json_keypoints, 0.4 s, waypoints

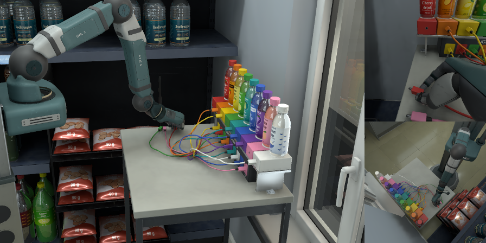R 623 93 15, 33 53 -78, 82 -57 -4, 0, tips 15 36 124, 16 58 125, 7 43 71. Base. Camera -174 -1384 752, 45 80 -39, 87 -48 1
{"arm": {"points": [583.5, 29.8, 109.2, 615.1, 98.8, 15.7, 631.5, 87.3, 14.9], "thumb": [15.0, 35.6, 123.7], "index": [16.1, 57.9, 125.2], "middle": [6.7, 43.2, 71.2]}, "base": [0.0, 0.0, 0.000]}

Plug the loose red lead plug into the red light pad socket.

{"arm": {"points": [578.6, 21.6, 170.6, 615.0, 99.8, 86.5, 629.9, 86.1, 82.8], "thumb": [15.8, 44.0, 121.6], "index": [17.1, 49.1, 122.4], "middle": [6.8, 43.3, 66.3]}}
